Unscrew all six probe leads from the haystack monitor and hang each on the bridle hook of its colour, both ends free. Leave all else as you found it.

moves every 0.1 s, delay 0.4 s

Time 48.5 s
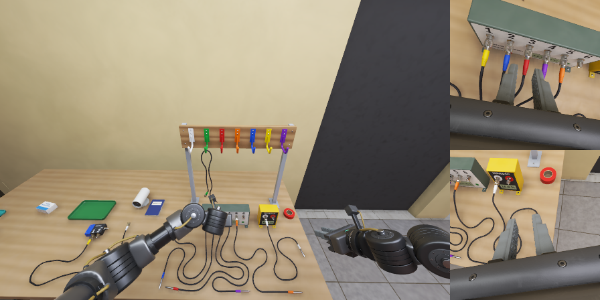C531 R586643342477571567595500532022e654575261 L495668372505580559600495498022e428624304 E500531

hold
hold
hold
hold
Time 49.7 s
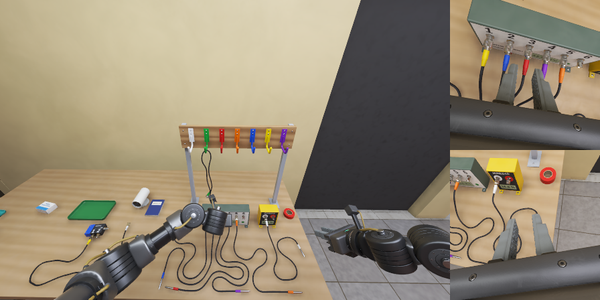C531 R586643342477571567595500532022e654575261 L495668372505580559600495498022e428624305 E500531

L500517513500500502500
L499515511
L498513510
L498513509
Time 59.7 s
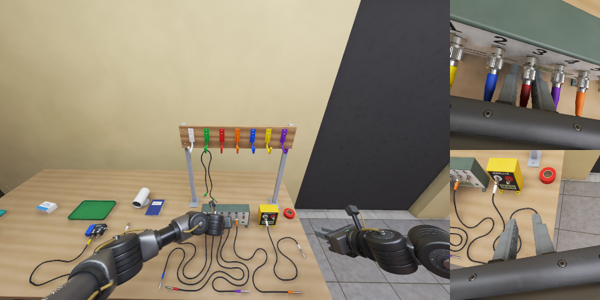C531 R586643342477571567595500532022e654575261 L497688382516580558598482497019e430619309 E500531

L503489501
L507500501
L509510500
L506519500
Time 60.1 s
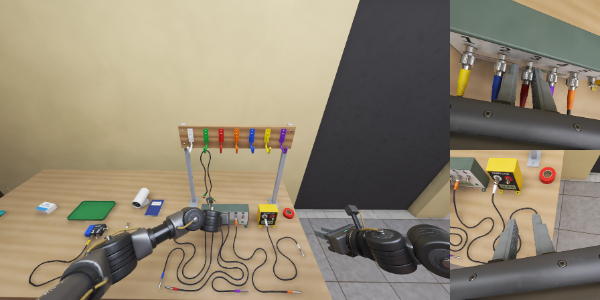C531 R586643342477571567595500532022e653575261 L495680382517579558598482497020e425619309 E500531

L506522500
L502518500
R501500499 L494511499
L488500499
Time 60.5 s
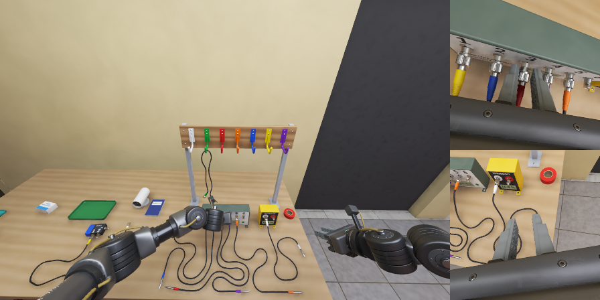C531 R586643342477571567595500532022e654575261 L498682383516580558598483498019e428618310 E500531

L489489499
R498499500 L490483501
L491482504
L493484505
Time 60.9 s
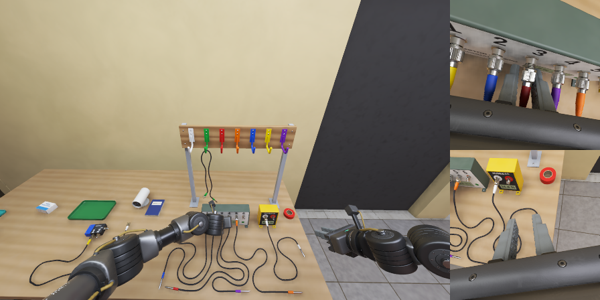C531 R586643342477571567595500532022e654575261 L497688382516580558598482497019e430620309 E500531

R497499500 L496491502
L499496501500498500480
hold
R501500500 L499499501
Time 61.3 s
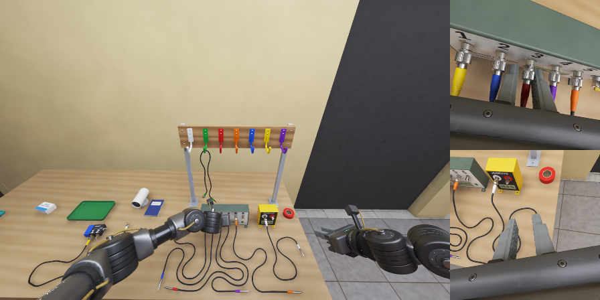C531 R586643342477571567595500532022e653575261 L496683382516580558598483497020e426619309 E500531

hold
L497500500
L497500498
L497500495
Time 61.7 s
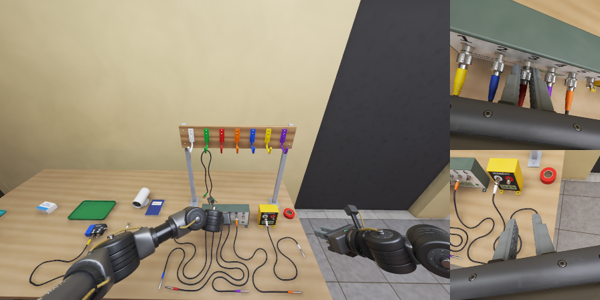C531 R586643342477571567595500532022e654575262 L497682382516580558598482498014e427618310 E500531

R499499499 L497500494
hold
hold
hold
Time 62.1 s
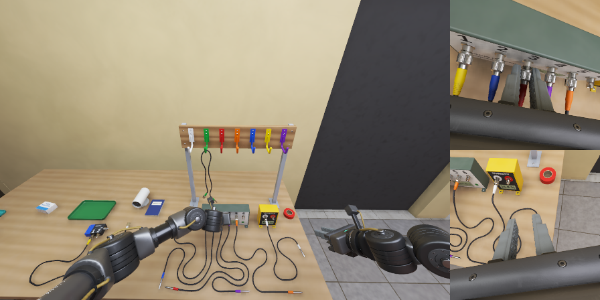C531 R586643342477571567595500532022e654575261 L497682382516580558598482498014e427619309 E500531

hold
hold
L498500493
L498497484500501500500
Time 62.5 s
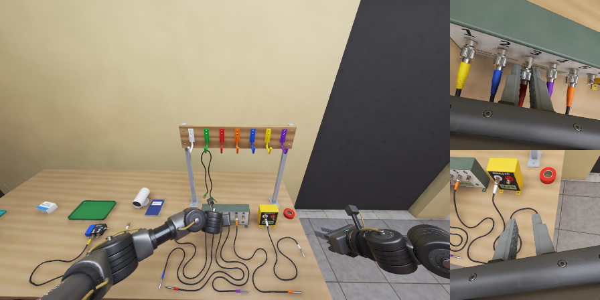C531 R586642342477571567595500532022e654575262 L497682381516580559598482498014e426619309 E500531

L499483475501506501500
L501466473502512502500
L502451477503516502500
L503444484504517502500
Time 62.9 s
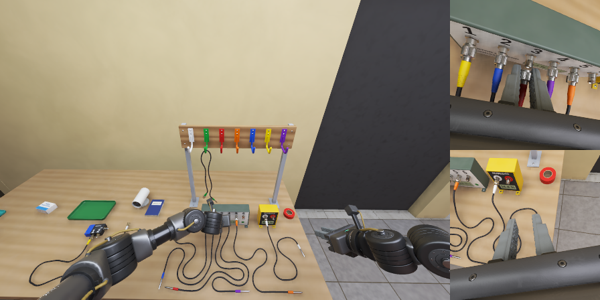C531 R586643342477571567595500532022e654575261 L496682379515580558598483498014e426619308 E500531

L502441494504514500500
L503439499505511498500
L502439502506510496500
L503437503507510495500e492481511
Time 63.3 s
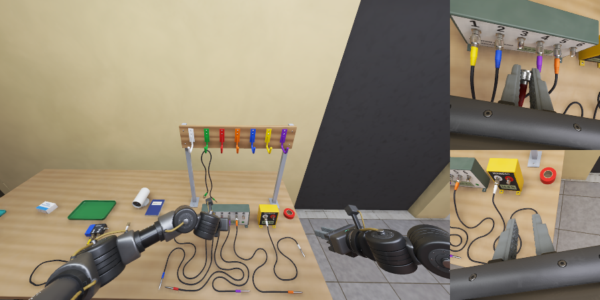C531 R586642342477571567595500532022e654575261 L497668370523578558597485482014e418620307 E500531

L503437504508509494500
L503438505509509493500
L502438506509508492500
L503437506510508492500
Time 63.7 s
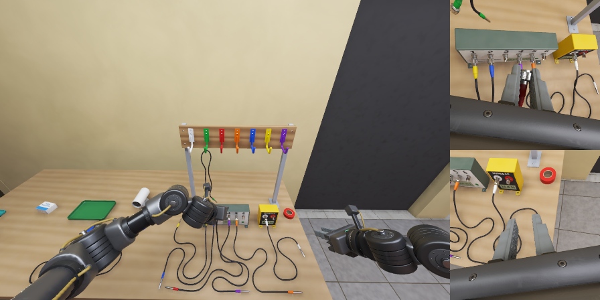C531 R586643342477571567595500532022e654575261 L497645369534573560593484466014e414613311 E500531

L503437505510508492500
L503437505510508491500
L502437506510507491500
L502438506509507491500
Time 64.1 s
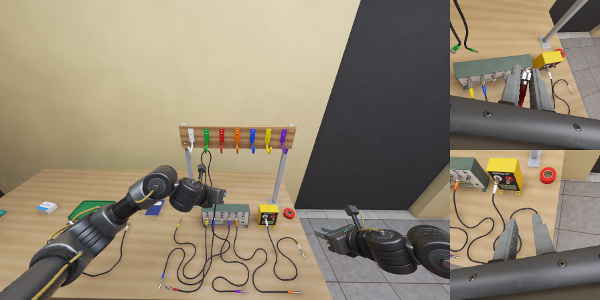C531 R586643342477571567595500532022e654575261 L498620371548561563586480453014e410605315 E500531

L502437507509506491500
L502438506508505491500
L502441506507504492500
L501444505506503493500e502479508
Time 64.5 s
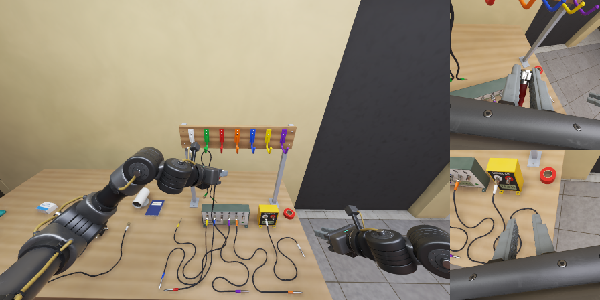C531 R586643342477571567595500532022e654575261 L499599373559548564580478444014e406597318 E500531

L501449505504502493500e505481508
L501451506504501493500
L501452507503499493500
L500452508503498492500
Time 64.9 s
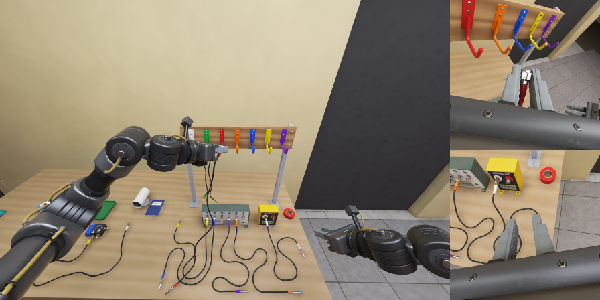C531 R586643342477571567595500532022e654575261 L500572375569533564572475435014e404589321 E500531

L500451508503498491500
L501453508503498491500
L501452507503498491500
L502453507503498491500
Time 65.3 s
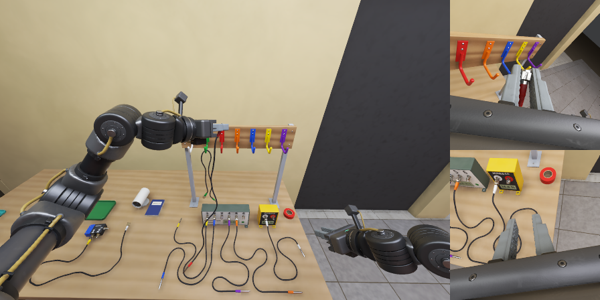C531 R586643342477571567595500532022e654575261 L501553378572523565569472433014e406580324 E500531

L503451507503499492500
L505451507503499492500
L505451507503500492500
L507452507503500491500
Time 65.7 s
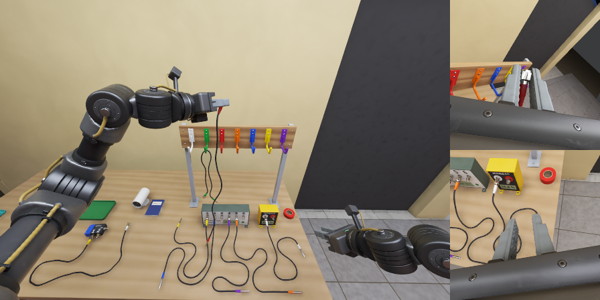C531 R586643342477571567595500532022e654575261 L501534381573512568567466434014e409573326 E500531

L508454508503501492500e517481504
L510458508503501493500e519482504
L513466506503502494500e518485504
L515475504502502496500e517488502
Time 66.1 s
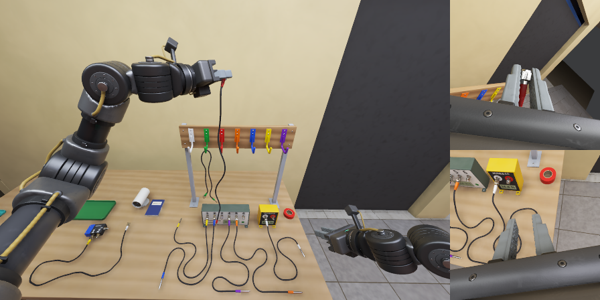C531 R586643342477571567595500532022e654575261 L503515384573501568563461433014e413564328 E500531

L512486502
L509494500
L505499499500500499500
hold
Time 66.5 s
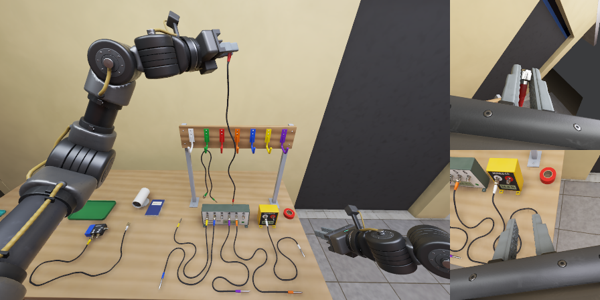C531 R586643342477571567595500532022e654575261 L508500387574493567558458430014e420556329 E500531

hold
hold
hold
hold
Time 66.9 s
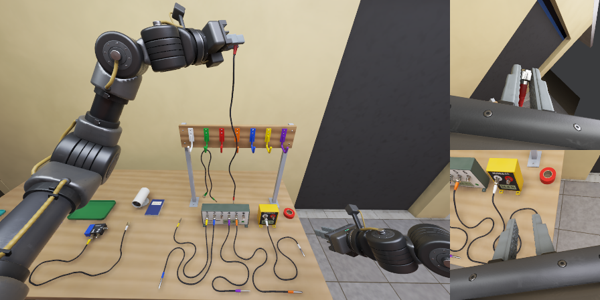C531 R586642342477571567595500532022e654575261 L511497387575491566557458430014e424553330 E500531

hold
L500499500
L501499500
hold
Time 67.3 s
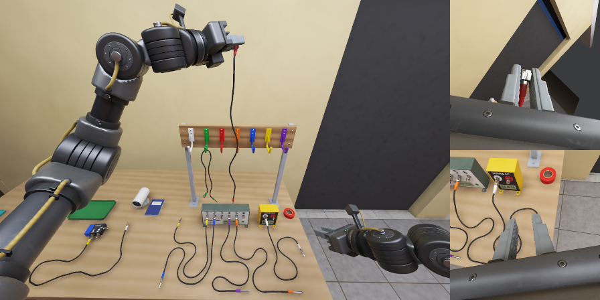C531 R586642342477571567595500532022e654575261 L511497387575491566557458430014e424554330 E500531

hold
hold
hold
L499500499
